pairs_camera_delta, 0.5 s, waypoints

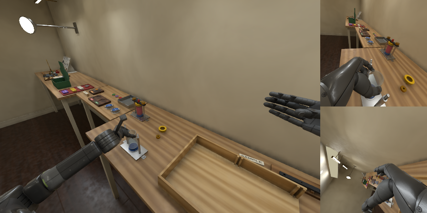R 308 -8 305, -94 -29 20, 30 -36 88, 96, tips 15 -12 123, 21 106 124, 4 106 125, -13 107 122, -28 104 102. L -164 150 690, 52 35 78, 70 35 -63, 32, tips 15 -15 124, 15 -79 126, 6 -45 63, -10 -43 56, -22 -42 51. Base. Head 27 29. Camera 597, 0 -87 -49

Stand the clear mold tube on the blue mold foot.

R: position x=-1 y=+0 z=+0 rotation rx=+0.0 ry=+0.0 rz=+0.0 | L: position x=-1 y=+9 z=+6 rotation rx=-0.2 ry=-0.6 rz=-0.3 grip=-15 thumb thumb_x=+1 thumb_y=-18 thumb_z=-3 index index_x=+2 index_y=+18 index_z=-3 middle middle_x=+0 middle_y=+0 middle_z=+0 ring ring_x=+0 ring_y=+0 ring_z=+0 little little_x=+0 little_y=+0 little_z=+0 | base forward=+0 left=+0 turn_left=+0.0
